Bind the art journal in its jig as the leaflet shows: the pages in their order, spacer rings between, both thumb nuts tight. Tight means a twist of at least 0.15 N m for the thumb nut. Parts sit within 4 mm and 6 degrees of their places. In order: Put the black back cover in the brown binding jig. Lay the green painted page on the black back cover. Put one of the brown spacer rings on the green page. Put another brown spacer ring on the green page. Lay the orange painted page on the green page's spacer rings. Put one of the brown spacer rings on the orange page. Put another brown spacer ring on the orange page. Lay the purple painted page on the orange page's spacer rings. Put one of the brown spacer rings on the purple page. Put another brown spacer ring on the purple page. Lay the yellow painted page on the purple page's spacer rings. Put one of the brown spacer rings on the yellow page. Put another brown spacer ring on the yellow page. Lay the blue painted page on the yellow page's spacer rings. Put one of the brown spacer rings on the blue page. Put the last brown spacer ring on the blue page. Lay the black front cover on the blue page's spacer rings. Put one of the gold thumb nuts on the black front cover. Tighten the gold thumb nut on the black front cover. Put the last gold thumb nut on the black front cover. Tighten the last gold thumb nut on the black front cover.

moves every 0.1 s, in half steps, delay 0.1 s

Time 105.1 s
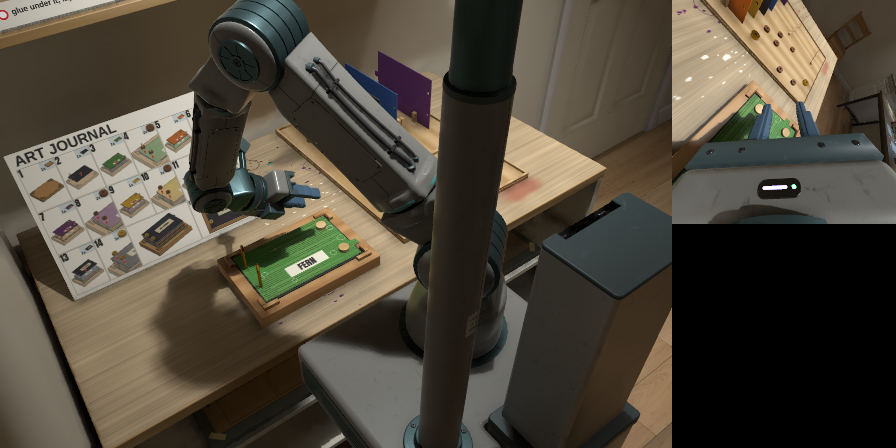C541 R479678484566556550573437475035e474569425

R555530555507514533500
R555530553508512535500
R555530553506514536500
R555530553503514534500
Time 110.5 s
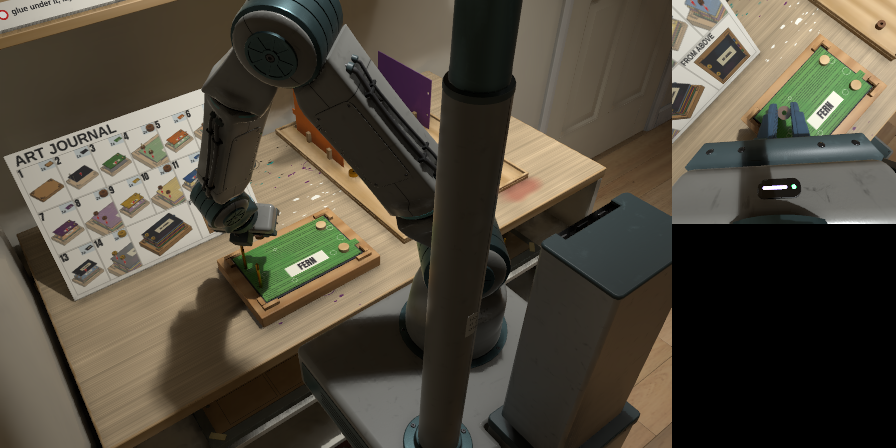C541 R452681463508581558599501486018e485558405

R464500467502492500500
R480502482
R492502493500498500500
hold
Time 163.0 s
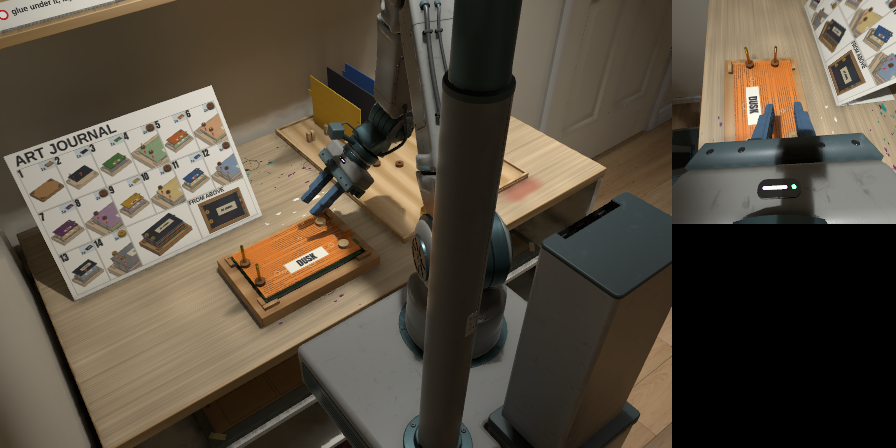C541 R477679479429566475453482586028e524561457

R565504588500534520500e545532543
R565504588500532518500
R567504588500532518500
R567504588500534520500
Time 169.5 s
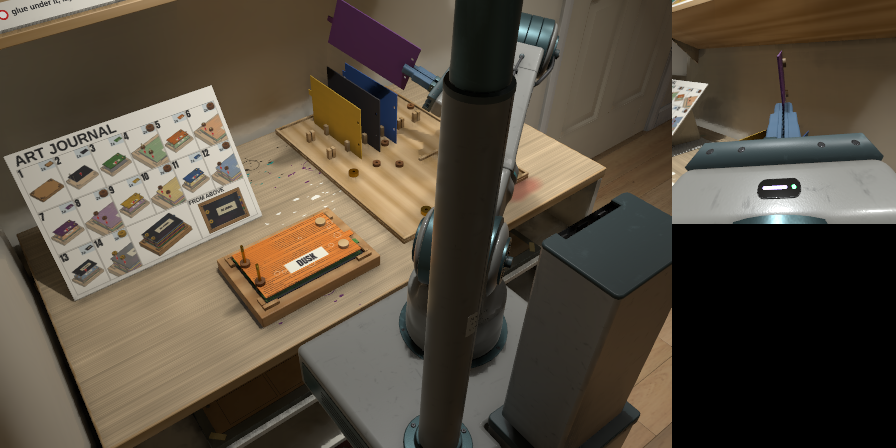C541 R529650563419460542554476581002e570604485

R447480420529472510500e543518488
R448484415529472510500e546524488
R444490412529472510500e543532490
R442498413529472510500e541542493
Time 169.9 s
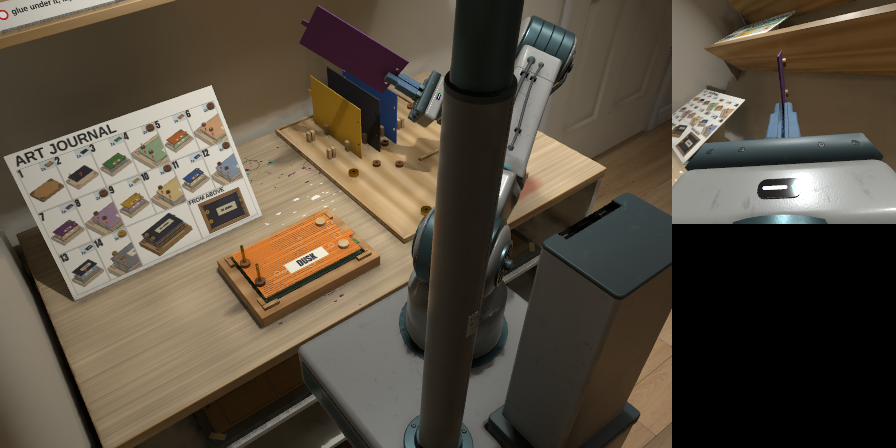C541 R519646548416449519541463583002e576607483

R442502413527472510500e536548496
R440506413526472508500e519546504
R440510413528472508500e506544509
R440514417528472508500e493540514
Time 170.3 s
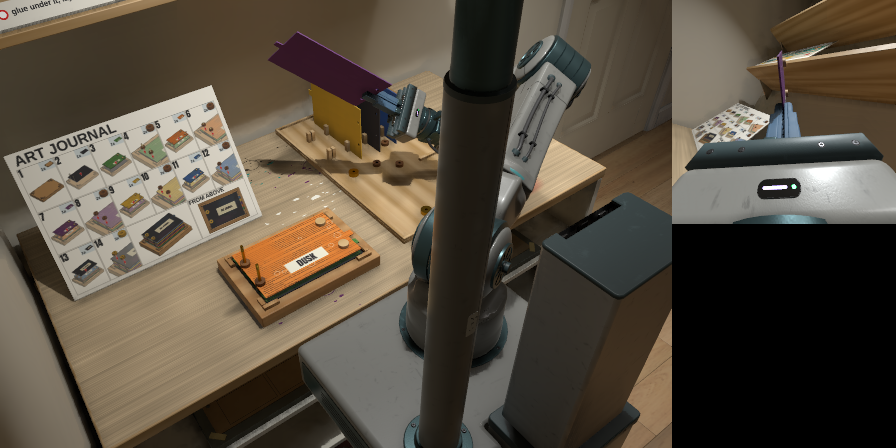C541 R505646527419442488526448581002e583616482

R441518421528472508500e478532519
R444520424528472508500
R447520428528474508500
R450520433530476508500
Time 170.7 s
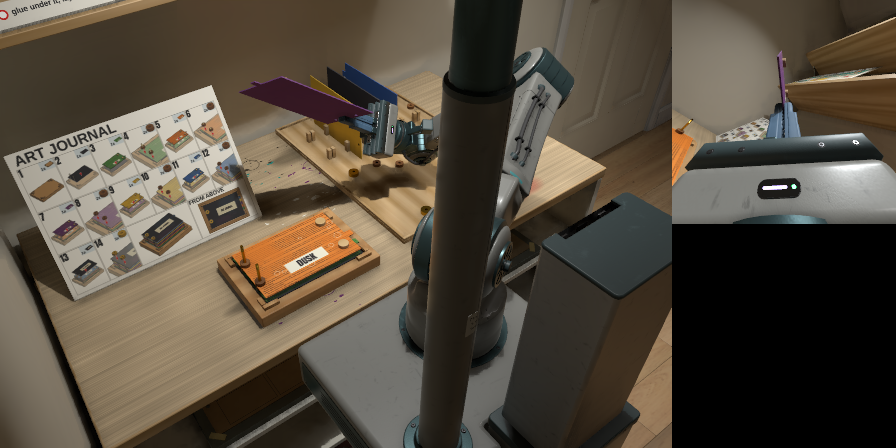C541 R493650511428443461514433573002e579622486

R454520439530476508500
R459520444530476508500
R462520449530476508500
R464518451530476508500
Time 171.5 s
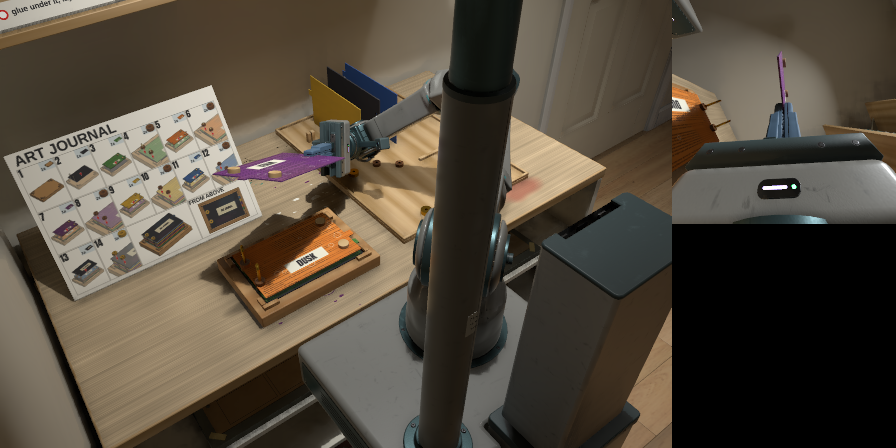C541 R478657490454462420503409541002e559624494

R476514466530476508500
R479512470529476510500
R481512471527474510500
R484512473526474508500
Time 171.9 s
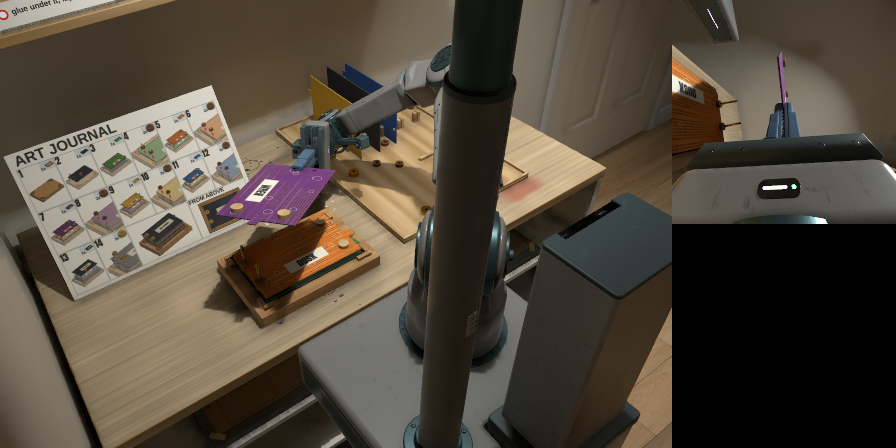C541 R473660482471480406503402520002e548622496

R484512473526474506500
R486510474526472506500
R487510476526470508500
R487510478525470509500
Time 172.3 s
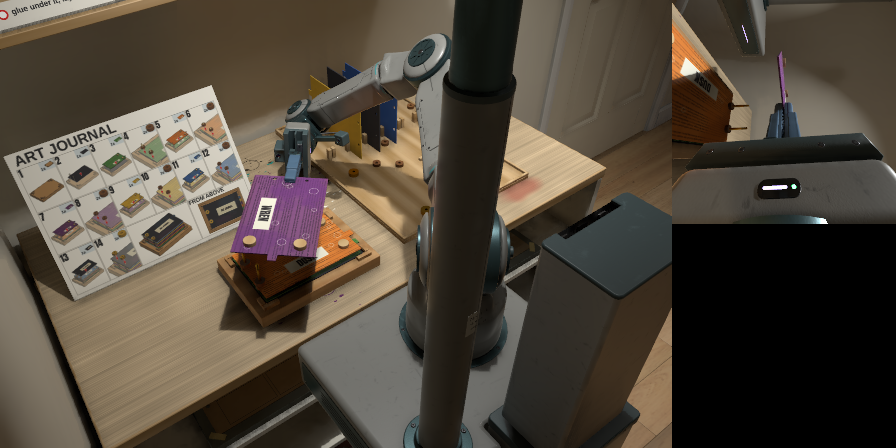C541 R469663477492498400507400502002e538619496

R487508480522470507500
R489508480522470507500
R489510480522468507500e446474487
R490510482522468505500
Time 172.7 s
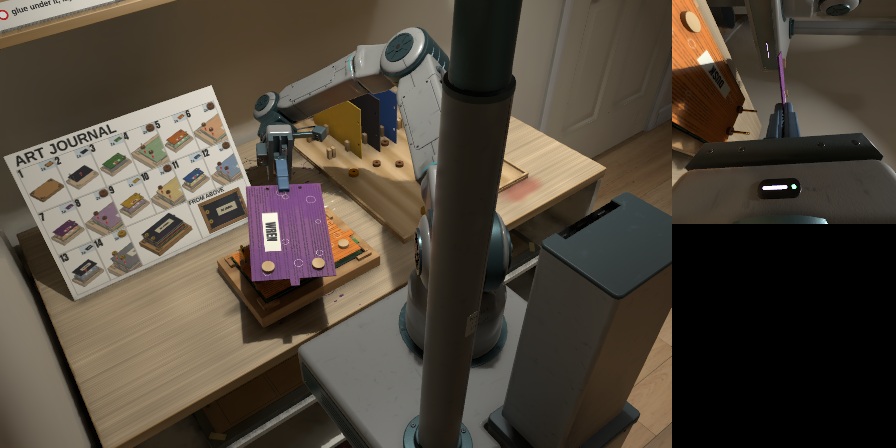C541 R466665472516517403515402485002e528615495

R490508484519468504500
R493508485517466504500
R493508485517464502500
R493510485515464501500
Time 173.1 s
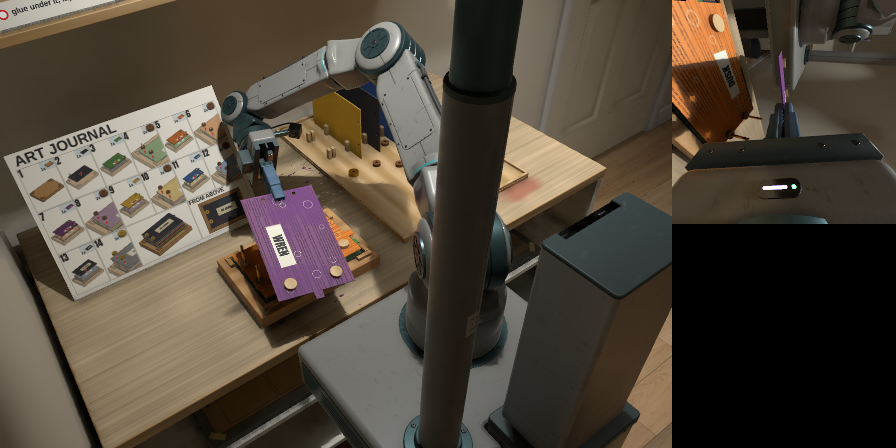C541 R465667469536530412522405477002e517610492

R493510485513464501500
R493508487513464501500
R493508487512462499500
R491508488510462498500e437480467
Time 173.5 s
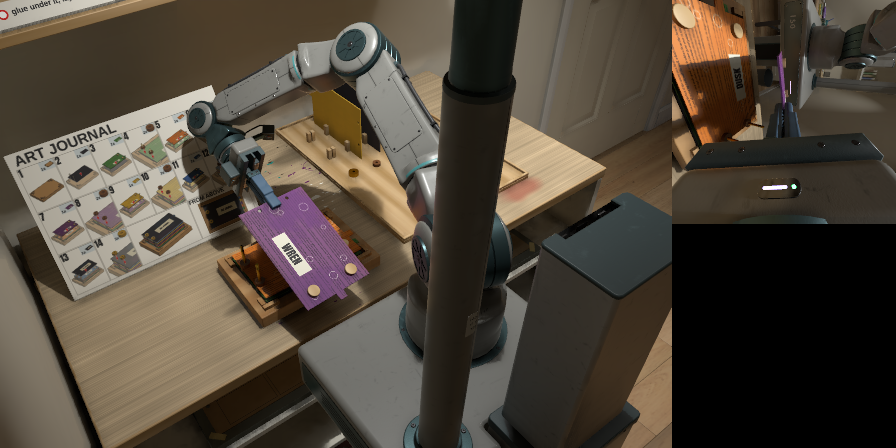C541 R463669466560540430531408474002e506608488

R492510490509462496500e426468455
R493510489509462496500e427464447
R493508489507464496500e436474451
R497504495503478497500e462486469
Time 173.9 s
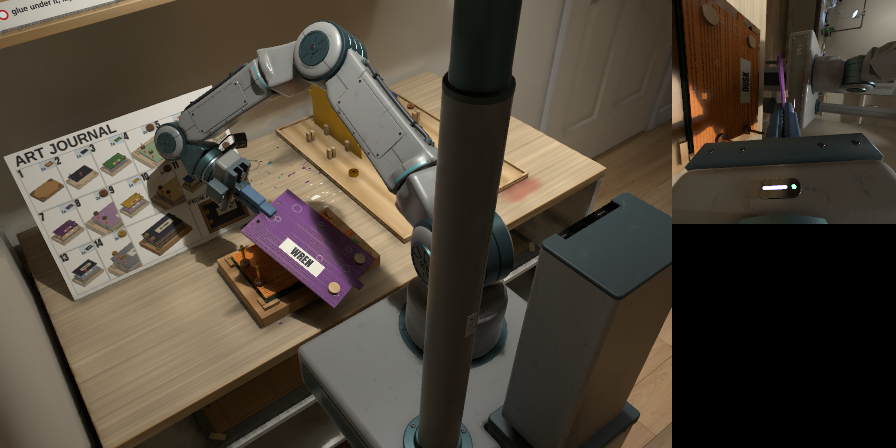C541 R461671463576542450535409476002e492603480

hold
hold
R500500500500500500500
R498500498500496500500
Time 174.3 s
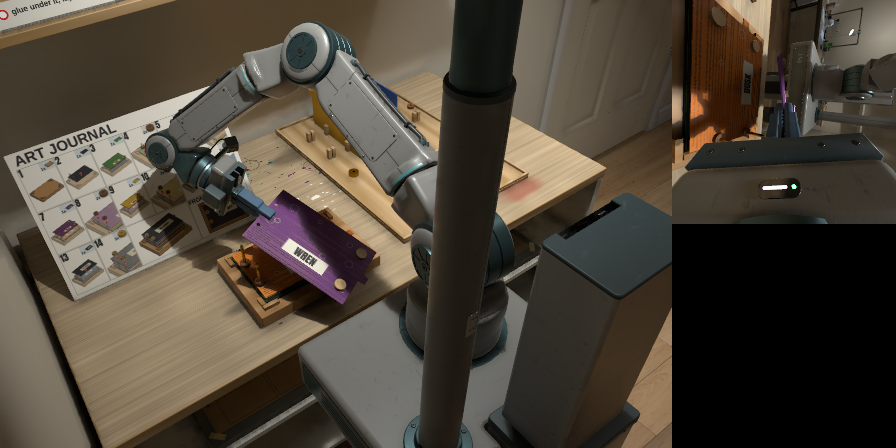C541 R461672463581542458536409479002e487601476

R497504495502484498500e473494479
R494508491503470493500e452488458
R491510488504464491500e439488446
R490512490504462489500e442492443
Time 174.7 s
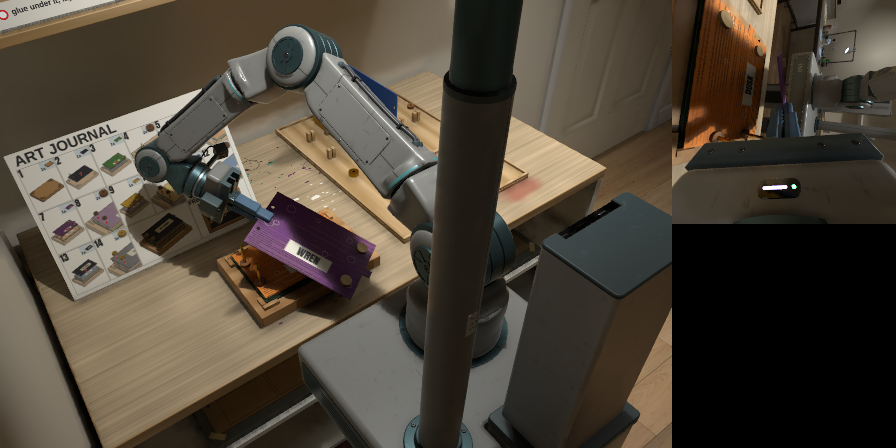C541 R460673461587540471536408483002e482600472

R492510492504462489500e444496443
R490510492503462487500e446500440
R490510490501462487500e450502441
R490512490501464485500e453508445
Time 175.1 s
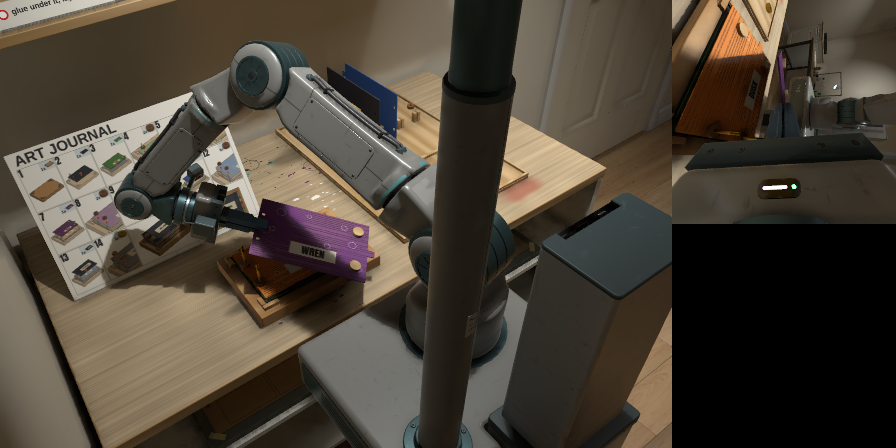C541 R458675460594533494532406489002e470599459

R490512492501464485500e458510448
R488512492501464485500e460510448
R488512490498464484500e460510439
R487512489498464484500e460506429
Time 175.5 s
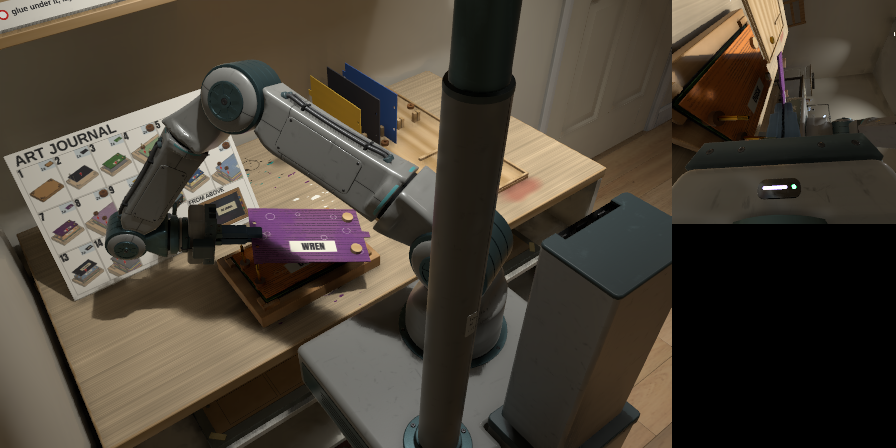C541 R455678458595522523523403497002e461601448

R487512489498464484500e462504422
R488512490498464484500e466504420
R488510492499468486500e472508428
R488508492499474488500e480506439
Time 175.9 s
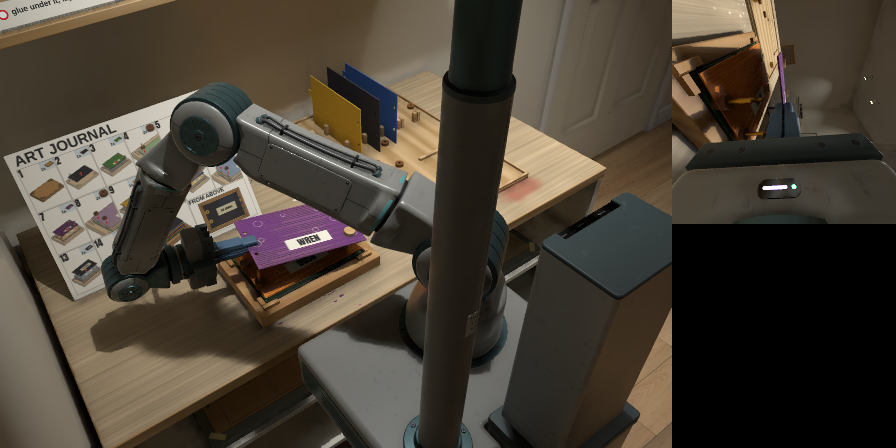C541 R453680456589512544513401502002e453602432

R493506495500482492500e488502456
R498504498499490496500
Re497500486
R500500500
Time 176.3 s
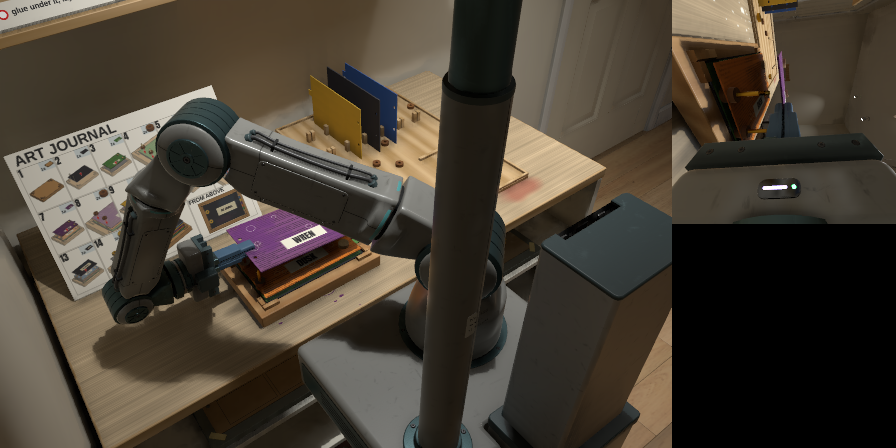C541 R451682455582507556506400504002e449603423

hold
hold
hold
hold
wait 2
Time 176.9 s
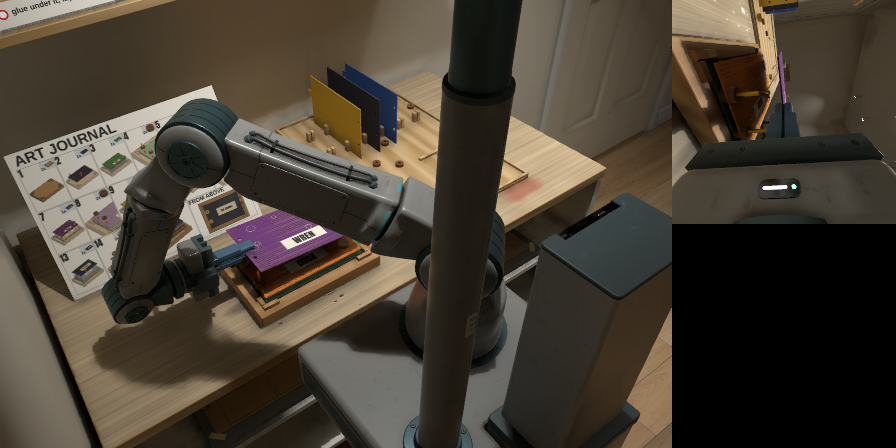C541 R451682455582507556506400504002e449603422

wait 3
R502504502502500500500
R502508500e493508485
R502514500e491510477
R500516498e491512479
R500518500e492514483
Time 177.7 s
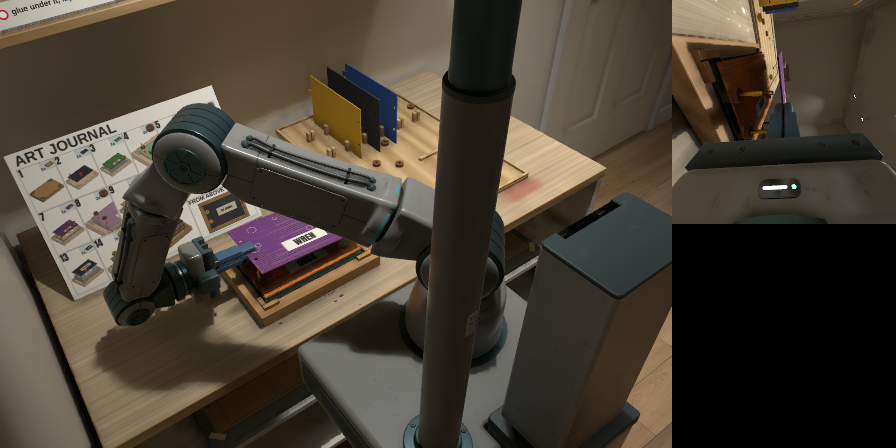C541 R452683455582507556506400504002e448604419

R500518500e492514483
R502520500e492516483
R500520500e492516483
R500516500500498500500
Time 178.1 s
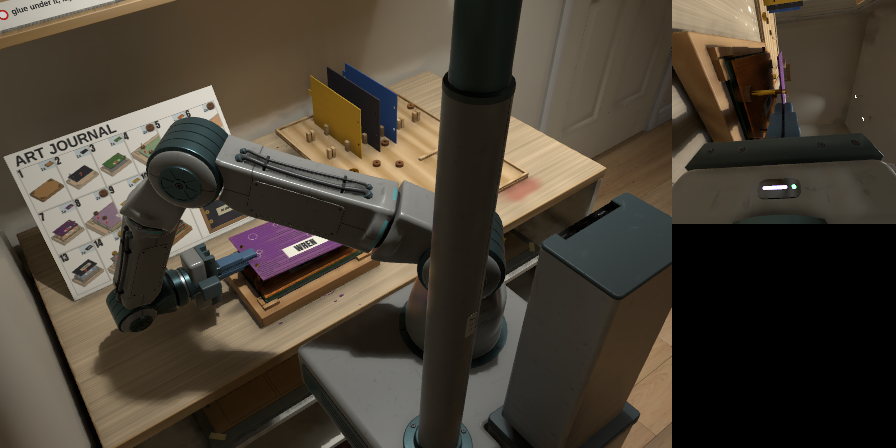C541 R452688455582507556506400504002e447607416

R500510500
hold
hold
hold
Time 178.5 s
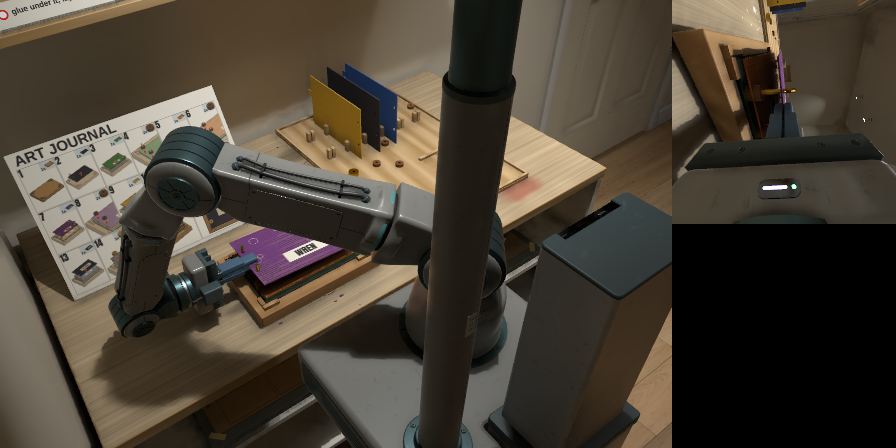C541 R451690455582507557506400504002e446609415

R500508500502500498500
R500514502503500495500
R500518502503500495500
R502516500503500497500
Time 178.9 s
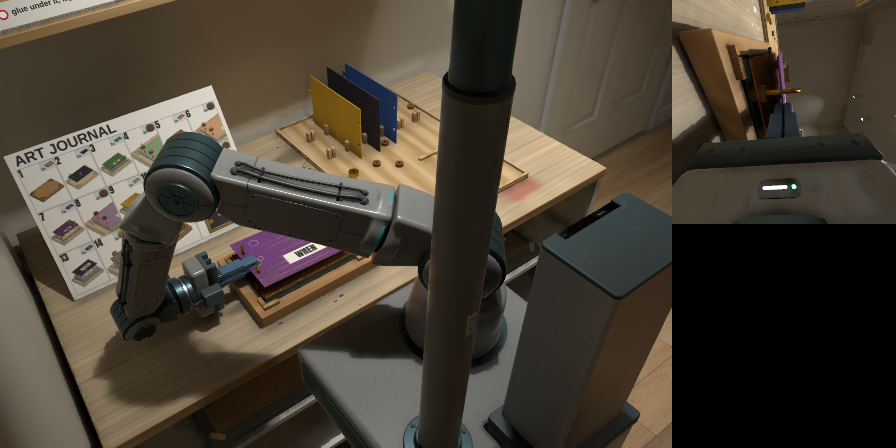C541 R451692455582505557504400502002e445612415

hold
hold
hold
R500500500500500500514
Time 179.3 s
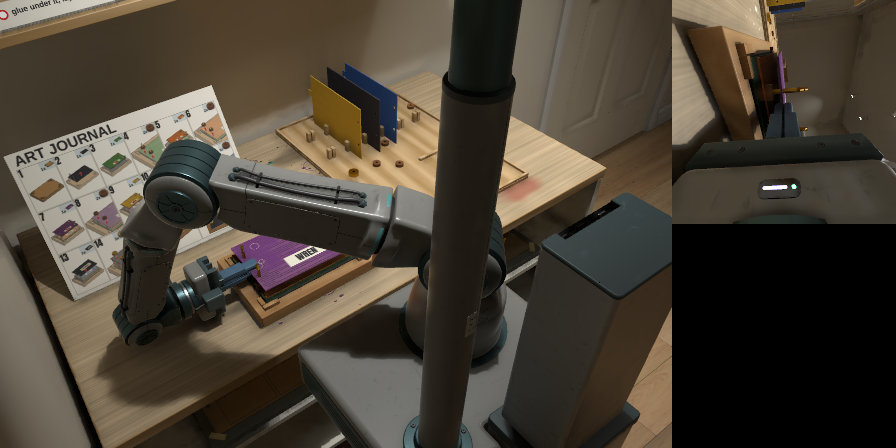C541 R452694455582503557503400501002e444614414

R500500500500500500508
hold
R493500495
R483500489
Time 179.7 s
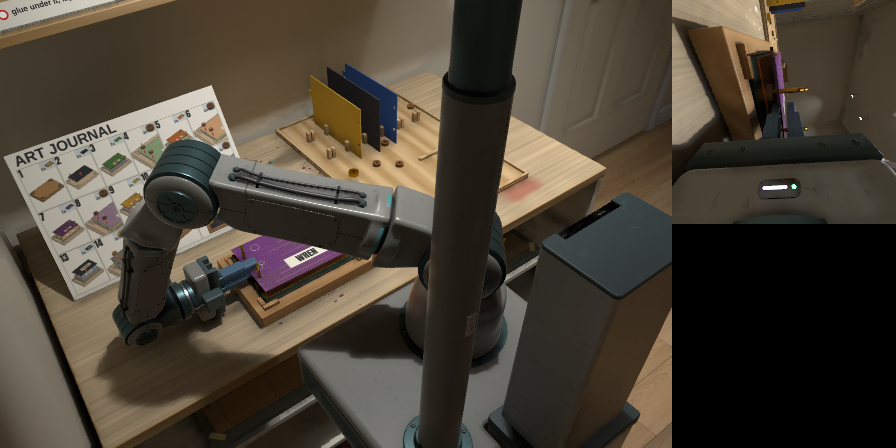C541 R452694455582503557503400501009e444614414

R471500480e494514473
R463500473e491520461
R468500476e493518469
R479498486
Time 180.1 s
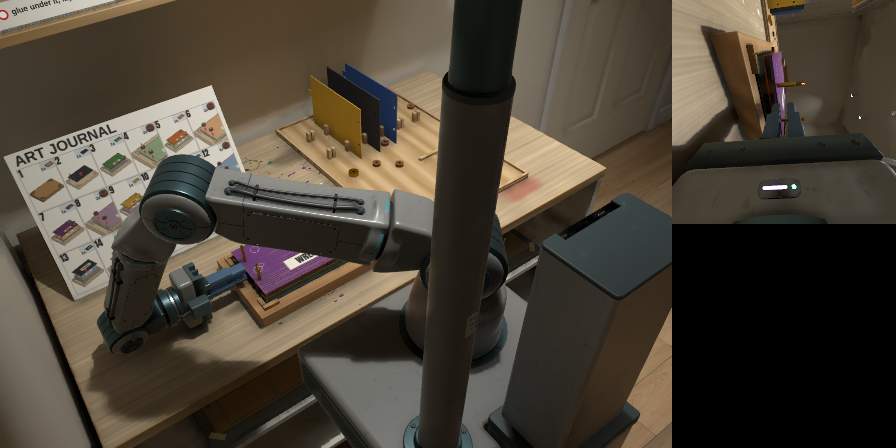C541 R445694450582503557503400501009e443617410

R494484499500502502500
R504464509501502504500
R515436521502504510500
R523418532503504514500
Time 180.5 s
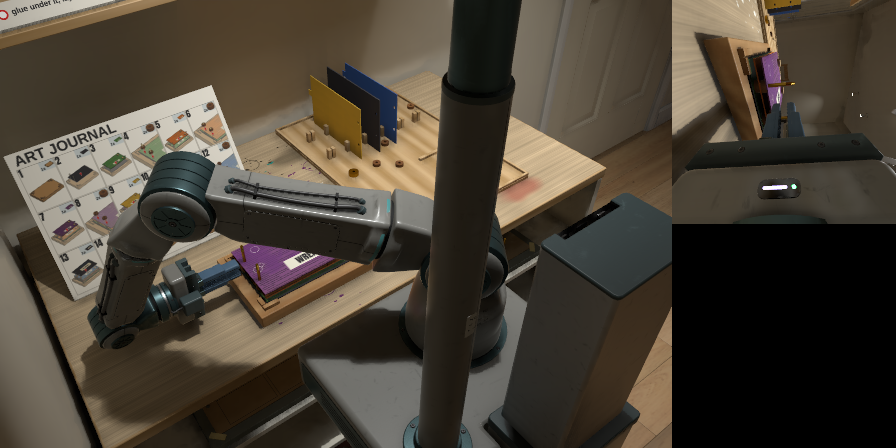C541 R444689450583505556505400501009e444615408

R535418546506506519500
R546432557508510525525
R553448570508512529500
R558462577509512533500
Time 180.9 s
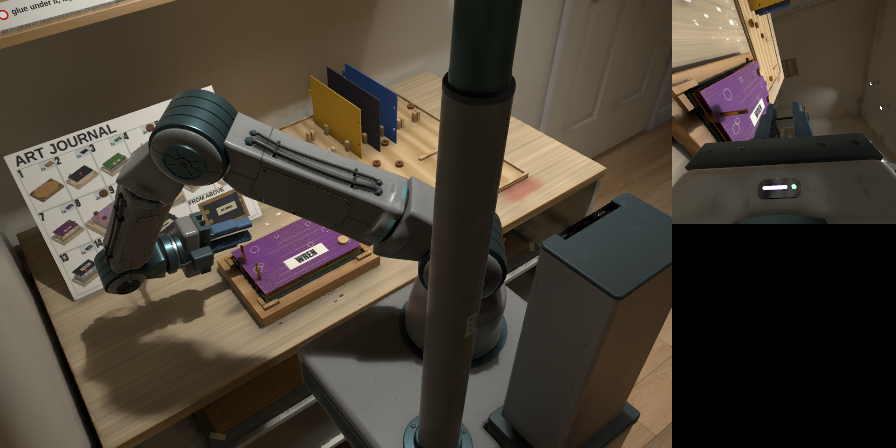C541 R452673461584516552521402496034e451595413

R559480581510512535500e547438535
R559496581510514535500
R557514582508514535500
R557526582508512535500
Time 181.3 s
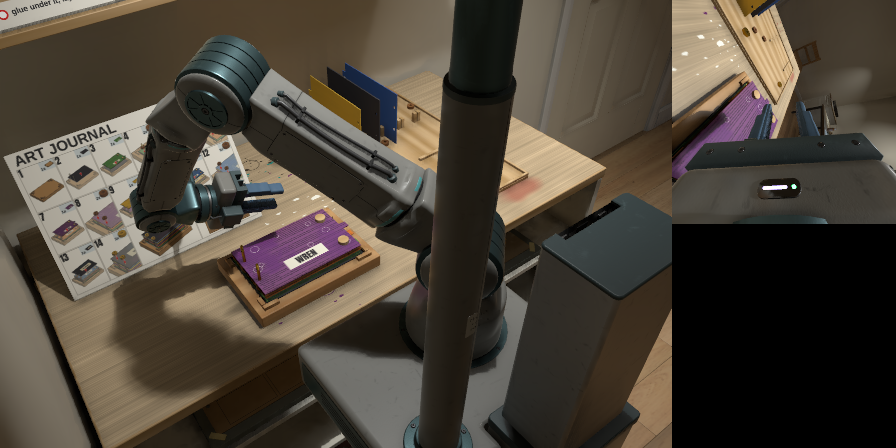C541 R465670478583533545544411486034e461582421

R557532582510512535500
R557534580510512535500
R557534582510512535500
R555534582510512537500
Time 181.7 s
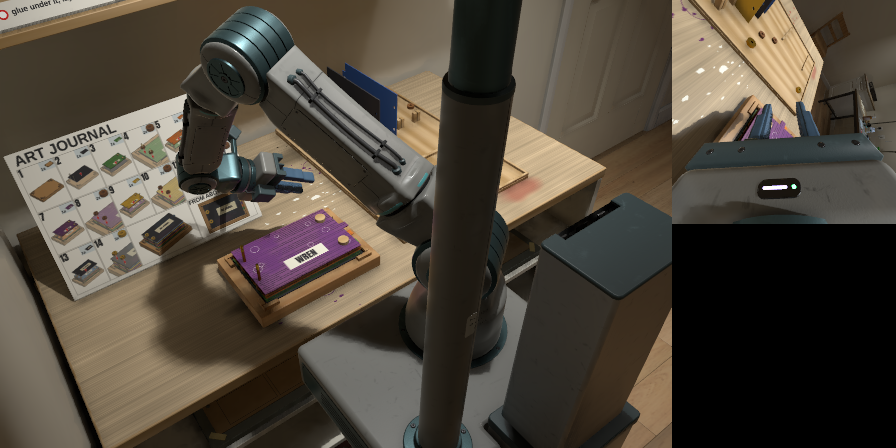C541 R477677495576551541563426475034e468578432

R555534582510512537500
R555534582510512535500
R555532582510512535500e533498546
R555532582508512535500e533500546
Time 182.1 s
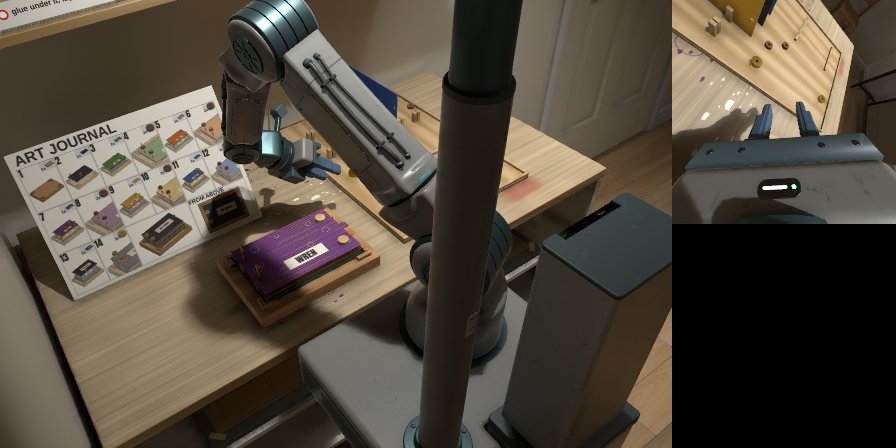C541 R489684513565566539576447463034e476576442

R555532582508512535500e538502551
R555532582510512537500e543504556
R553532582510512537500
R553532582510512535500
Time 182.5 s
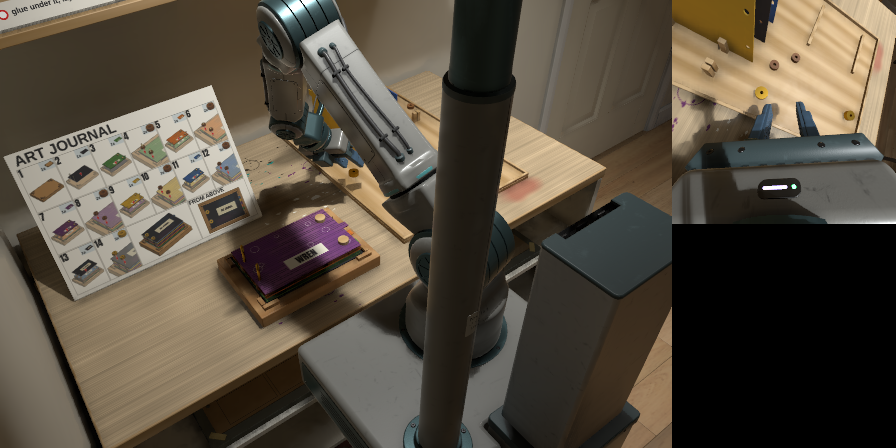C541 R501691531549578538583470453034e484577453

R553532582510512535500
R550528579509512533500
R538522561508508527500
R524514542506504517500
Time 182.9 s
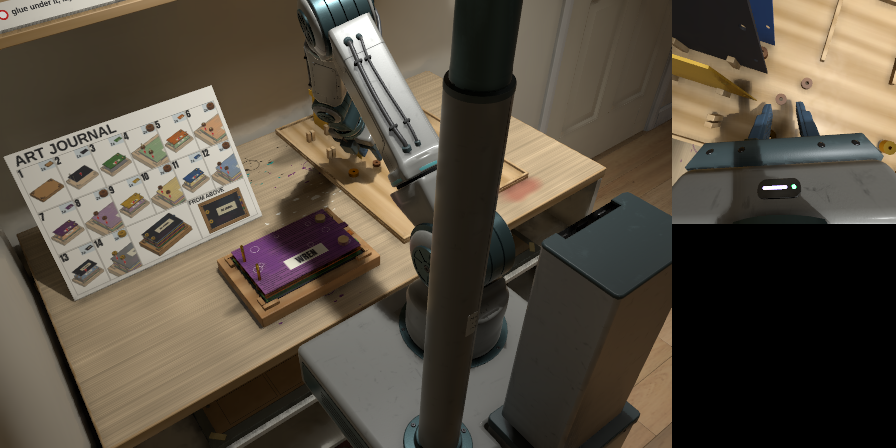C541 R512697548533586540583494444034e496580466

R508506519504502509500
hold
hold
hold
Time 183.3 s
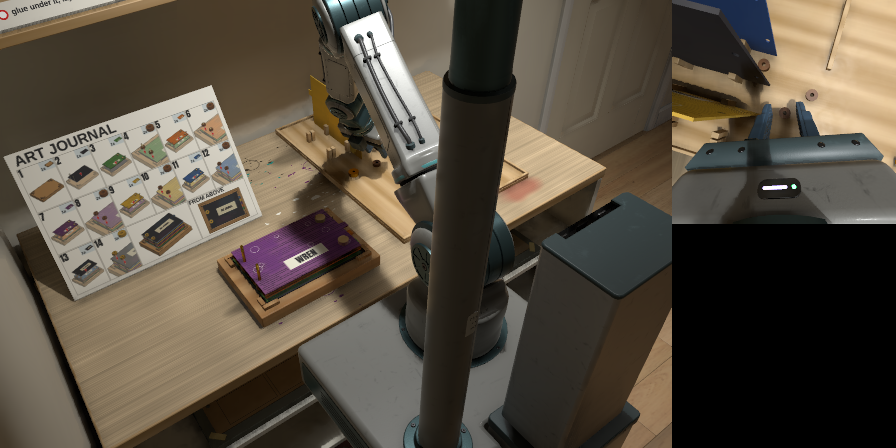C541 R514699552529586541582500443034e501581470

hold
R500506500
R500516500
R500526500
R500532500
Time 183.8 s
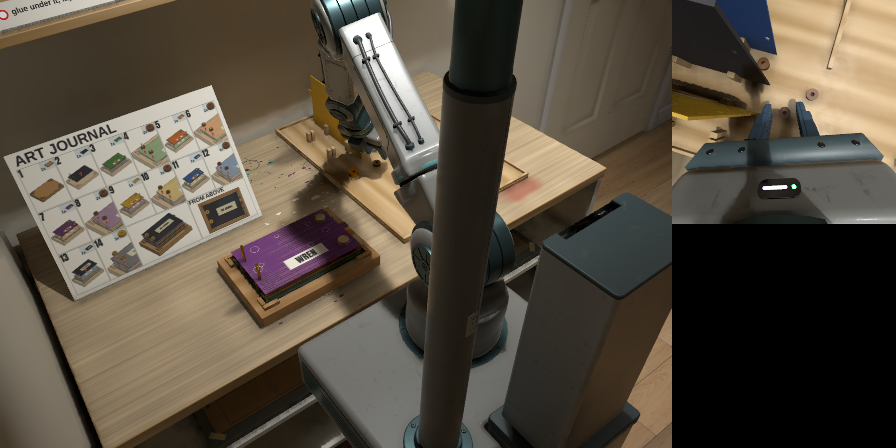C541 R514700551529586541582500443034e500582471

R498526500
R498516500
hold
hold
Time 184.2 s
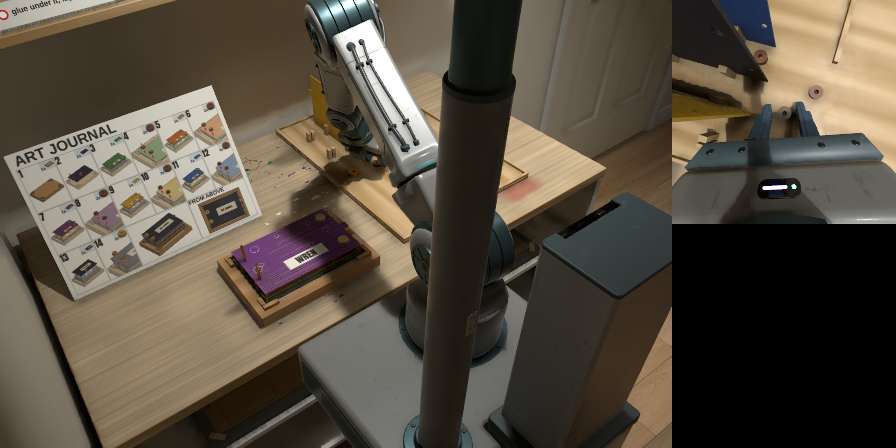C541 R513705552529586541582500443034e498586473

R500500500500500500466
hold
hold
hold
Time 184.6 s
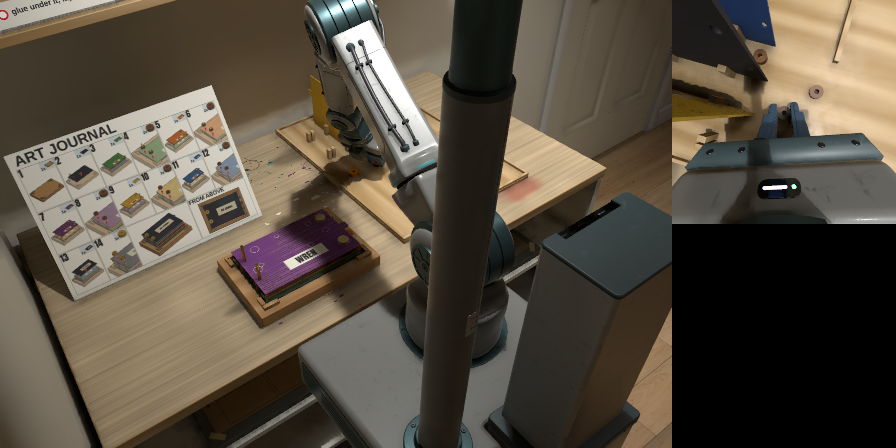C541 R513706552529586541582500443018e498586473

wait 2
R500496498
R497490495
R488480482
R476472466500498500500
R461466445500496500500
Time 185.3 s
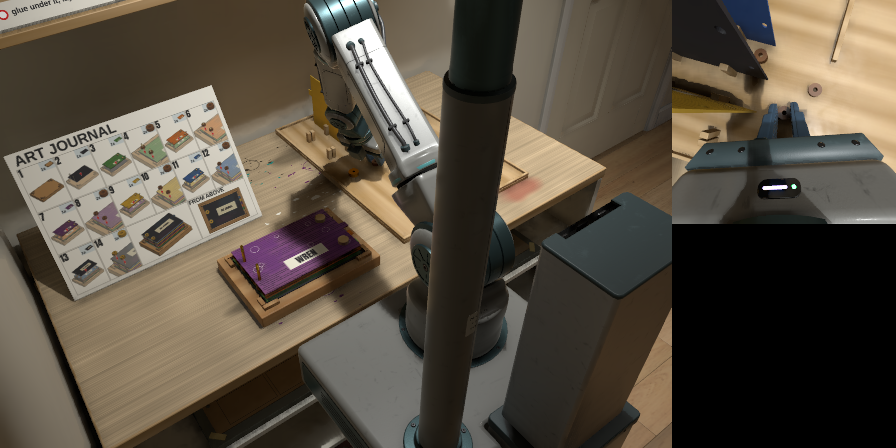C541 R513704551529586541582500443018e497584471

R451466429500496500500
R443466418500494498500
R440466415502492498500
R440468415502492498500
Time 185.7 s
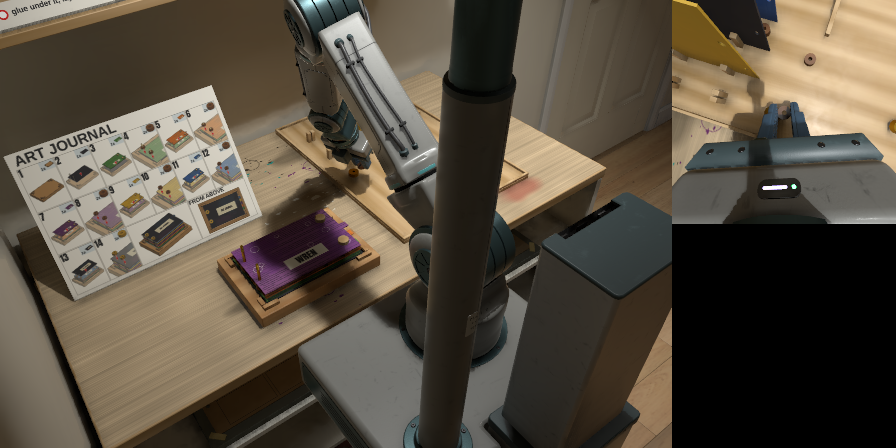C541 R502696536527586543584500446018e491575458

R440468415502490500500
R440468415502488500500
R440468413502488498500
R438472413502488498500
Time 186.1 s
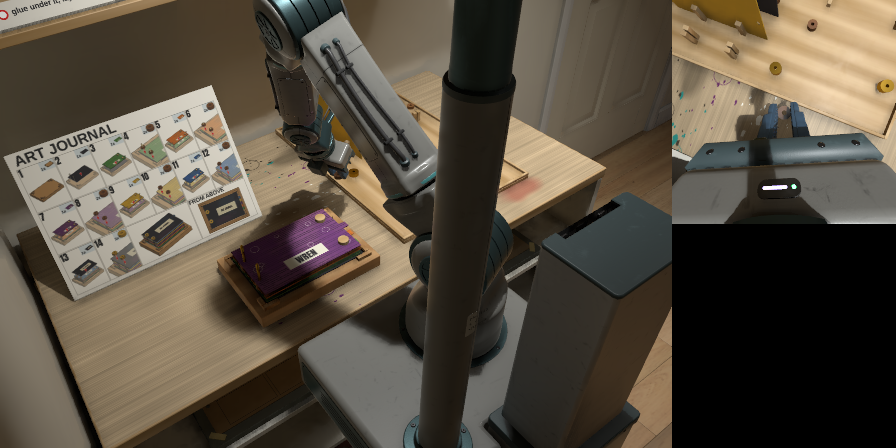C541 R491690520524585546588501452018e484568441

R438476415502488500500e490478416
R438480413504486499500e490482418
R435484412503484497500e493484424
R435488412503484497500
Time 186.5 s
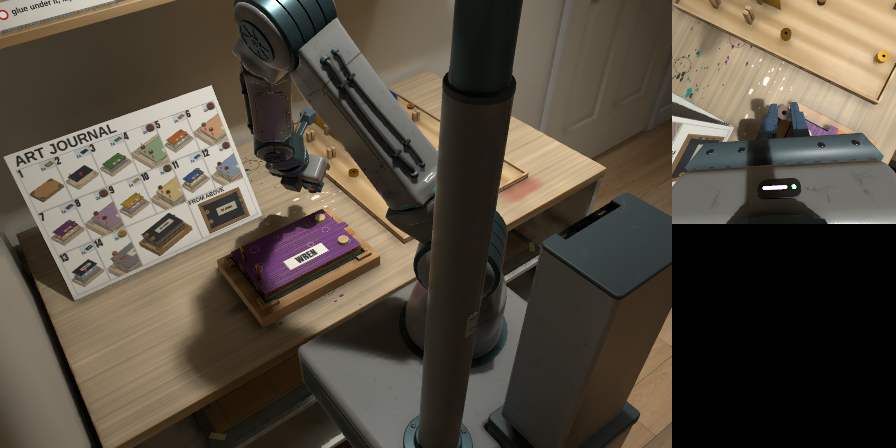C541 R476684499520584550592501461018e482562423

R437492412502484500500
R435494412502482500500
R435494412504482499500
R436494414503482497500
